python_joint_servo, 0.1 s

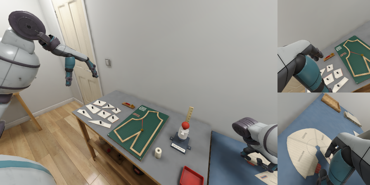R joints 109 31 -109 70 69 -98 143, 826 -325 22, 0 -2 -100, -18 -98 2, 25, tips 25 27 133, 25 89 135, 8 55 93. L joints 14 71 61 122 86 -106 17, 434 567 470, 0 0 -100, -100 0 0, 119, tips 21 14 152, 30 -130 154, 6 -130 154. Torso joints 463. Base. Camera 200 52 649, 72 50 -48, 57 -82 0
right.servo_j([1.902, 0.549, -1.904, 1.226, 1.204, -1.703, 2.494])
right.gripper.move(0.025)
right.move_thumb(0.025, 0.027, 0.133)
right.move_index(0.025, 0.089, 0.135)
right.move_middle(0.008, 0.055, 0.093)
left.servo_j([0.242, 1.248, 1.073, 2.136, 1.498, -1.857, 0.290])
left.gripper.move(0.119)
left.move_thumb(0.021, 0.014, 0.152)
left.move_index(0.030, -0.130, 0.154)
left.move_middle(0.006, -0.130, 0.154)
torso.move(0.463)
base.move(0.000, 0.000, 0.000)

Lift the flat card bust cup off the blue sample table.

right.servo_j([1.893, 0.544, -1.904, 1.215, 1.200, -1.695, 2.493])
right.move_thumb(0.024, 0.027, 0.133)
left.servo_j([0.242, 1.248, 1.072, 2.136, 1.498, -1.856, 0.290])
